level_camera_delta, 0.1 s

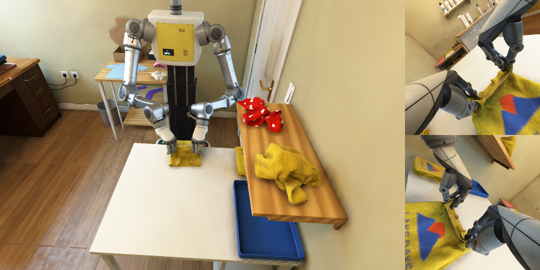R -137 839 831, 7 99 -9, 64 -12 -76, 0, tips 17 41 135, 26 53 135, 6 54 137, -11 51 132. L -6 847 846, -2 100 -7, 20 7 98, 0, tips 18 -48 132, 28 -62 137, 5 -58 135, -11 -52 131. Base. Camera 1697, 2 65 76, 100 -4 0

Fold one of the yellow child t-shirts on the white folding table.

R499512493503501503500t506542478i491477489m499485492r500501500 L499509495502500500500t504467481i492526487m500513493
